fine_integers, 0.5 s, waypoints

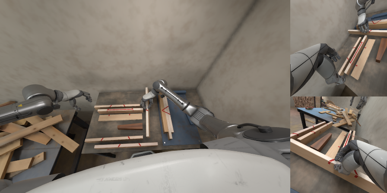R 519 -102 82, -30 3 -95, 10 100 0, 12, tips 17 38 133, 25 64 135, 6 68 135, -11 66 132. L 523 323 250, -7 -5 -100, -76 65 2, 62, tips 12 -12 134, 25 -90 136, 7 -90 136, -11 -90 131. Base. Head -10 54. Camera 129 -12 804, 57 -10 -82, -18 -98 0
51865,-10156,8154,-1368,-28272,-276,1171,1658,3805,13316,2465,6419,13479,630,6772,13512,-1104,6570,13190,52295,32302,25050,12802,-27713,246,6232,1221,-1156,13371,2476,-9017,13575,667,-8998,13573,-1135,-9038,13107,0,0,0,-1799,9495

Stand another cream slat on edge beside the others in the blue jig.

49300,-16471,14387,-1254,-28255,-1002,0,1954,6785,11922,2225,4719,12778,639,5669,13010,-1080,5919,12968,52199,32341,25061,12809,-27718,256,6257,1252,-1144,13372,2477,-9001,13574,668,-8983,13570,-1137,-9096,13108,-7,-1,2,-1794,9494
